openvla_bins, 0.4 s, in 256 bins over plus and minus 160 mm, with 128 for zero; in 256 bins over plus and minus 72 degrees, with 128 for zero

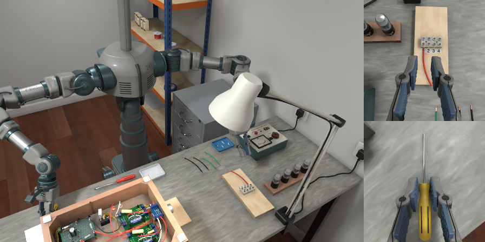R -518 376 1059, -10 98 14, -99 -12 11, 18. L 269 135 1181, 26 97 1, -90 24 -36, 20. Base. Camera 981, 3 -79 -61

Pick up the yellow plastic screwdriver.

129 118 120 128 128 128 1 117 126 126 127 127 129 122 128 128 128
